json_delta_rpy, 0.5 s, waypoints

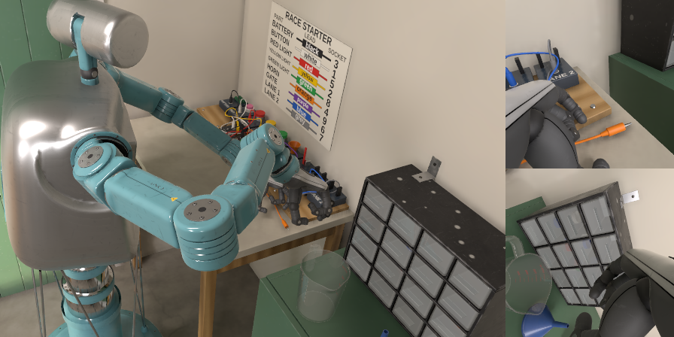R 477 -370 296, 4 -50 -87, 100 9 0, 12, tips 17 28 107, 17 66 108, 7 43 74. L 565 -26 28, 0 -56 -83, -100 0 0, 33, tips 15 -13 109, 15 -80 110, 6 -43 74. Base. Camera 11 -1044 994, 34 75 -58, 93 -35 9

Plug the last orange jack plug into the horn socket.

{"right": {"position": {"x": 0.0, "y": -0.1, "z": -0.1}, "thumb": {"thumb_x": -0.1, "thumb_y": -0.1, "thumb_z": 0.0}, "index": {"index_x": -0.2, "index_y": 0.6, "index_z": 0.3}, "middle": {"middle_x": 0.0, "middle_y": 0.0, "middle_z": 0.1}}, "left": {"position": {"x": 0.8, "y": -31.3, "z": -10.9}, "rotation": {"roll": -1.8, "pitch": -0.1, "yaw": 0.4}, "thumb": {"thumb_x": -0.1, "thumb_y": 0.2, "thumb_z": 0.0}, "index": {"index_x": -0.2, "index_y": -0.1, "index_z": 0.0}, "middle": {"middle_x": 0.0, "middle_y": 0.0, "middle_z": 0.1}}}
